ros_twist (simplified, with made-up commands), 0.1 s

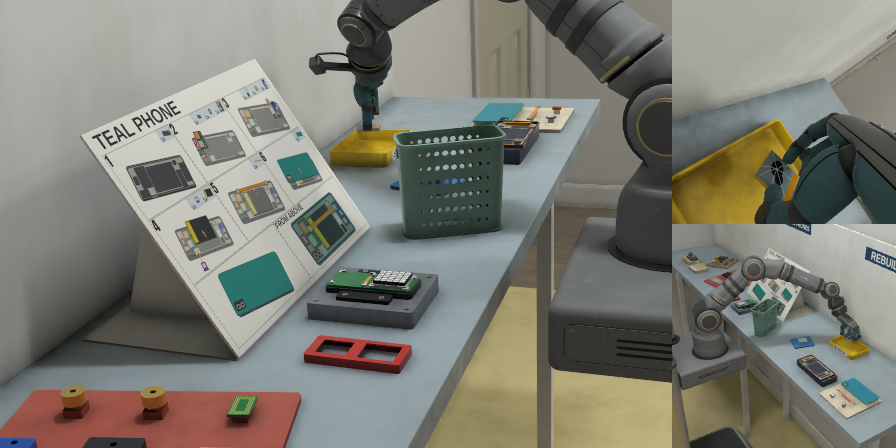R 541 -307 45, 0 1 -100, 27 -96 -1, 15, tips 14 20 91, 14 58 92, 5 37 53. Base. Camera 14 1137 440, 36 -87 -34, -93 -36 -7

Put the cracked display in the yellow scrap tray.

twist: {linear: {x: -0.001, y: -0.005, z: -0.008}, angular: {x: 0.00, y: 0.00, z: 0.00}}
gripper: {position: 0.000}
thumb: {thumb_x: 0.000, thumb_y: 0.000, thumb_z: 0.000}
index: {index_x: 0.000, index_y: 0.000, index_z: 0.000}
middle: {middle_x: 0.000, middle_y: 0.000, middle_z: 0.000}
cmd_vel: {linear: {x: 0.000, y: 0.000}, angular: {z: 0.00}}
